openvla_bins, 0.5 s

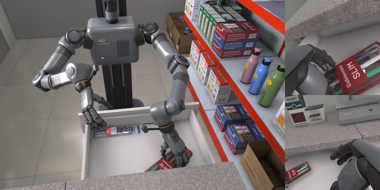R -150 82 904, 69 63 35, -20 64 -74, 85, tips 17 -4 124, 28 97 125, 6 97 124, -17 97 121. L 122 274 933, -5 80 60, -69 -46 56, 75, tips 17 -2 124, 28 -92 125, 6 -94 125, -17 -95 121. Camera 863, 0 -75 -66

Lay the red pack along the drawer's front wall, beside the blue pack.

128 128 128 128 128 128 225 128 128 128 128 128 128 128 128 128 128 128 128 129 116 142 128 140 139 159 128 129 128 129 128 127 128 129 128 128 127 128
